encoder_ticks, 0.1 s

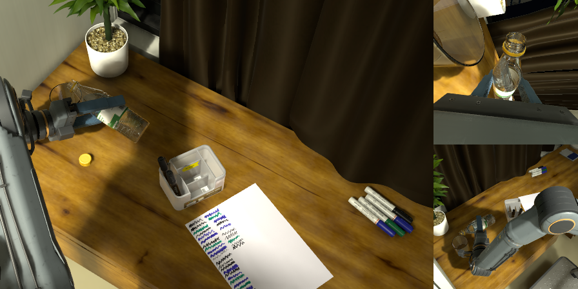R joints -53 53 100 -90 77 -102, 647 329 105, 84 -51 -20, 2 -33 94, 61. Torso joints 568. Camera -92 -305 1362, 51 24 -82, 51 -86 6
1449,2656,3180,1025,2924,887,61,568

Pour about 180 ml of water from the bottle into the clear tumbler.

1449,2659,3179,1023,2931,880,45,568
